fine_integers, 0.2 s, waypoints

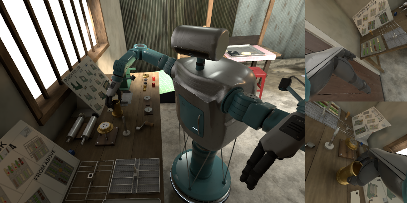R 480 -285 102, 0 -1 -100, 89 46 0, 43, tips 15 16 124, 21 75 126, 4 73 125. L 328 440 306, 0 0 -100, -100 0 0, 96, tips 15 12 123, 21 -106 124, 4 -106 125. Base. Camera 631 523 642, -36 -74 -56, -88 47 -6
47951,-28458,10206,16360,26782,-112,4251,1486,1641,12437,2108,7454,12550,356,7329,12536,32759,44030,30611,-22212,22211,2,9600,1514,1196,12310,2121,-10564,12425,411,-10618,12530,0,0,0

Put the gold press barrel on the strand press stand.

49035,-27194,13543,11803,29074,-128,2748,1781,5002,11446,2008,5258,11957,413,6204,12199,32764,44041,30593,-22212,22214,0,9600,1514,1196,12310,2121,-10564,12425,411,-10618,12530,-10,-10,0
